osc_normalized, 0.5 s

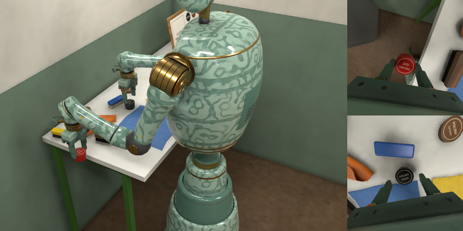R 510 -174 62, 0 0 -100, 8 -100 0, 73. L 436 296 85, -1 0 -100, 0 -100 0, 53. Base. Camera -463 1141 1075, 39 -72 -57, -88 -48 0

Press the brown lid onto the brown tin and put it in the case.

[0.140, -0.266, 0.166, 0.000, -0.007, -0.074, -0.33, 0.000, 0.000, 0.000, 0.000, 0.000, 0.000, 0.22, 0.000, 0.000, 0.000]
